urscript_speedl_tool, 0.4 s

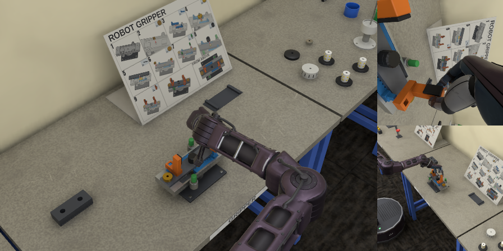R 55 905 913, 47 74 48, -71 0 70, 7, tips 12 27 105, 13 54 105, 6 38 52, -8 35 47, -18 35 43. Base. Camera 1046, 0 70 72, 100 0 0

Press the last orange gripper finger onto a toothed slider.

speedl(in_tool([0.011, 0.001, 0.005, -0.05, 0.02, 0.01]), a=5)
rq_move(255)
set_thumb([0.000, 0.000, 0.000])
set_index([0.000, 0.000, 0.000])
set_middle([0.000, 0.000, 0.000])
set_ring([0.000, 0.000, 0.000])
set_little([0.000, 0.000, 0.000])
set_base([0.000, 0.000, 0.000])
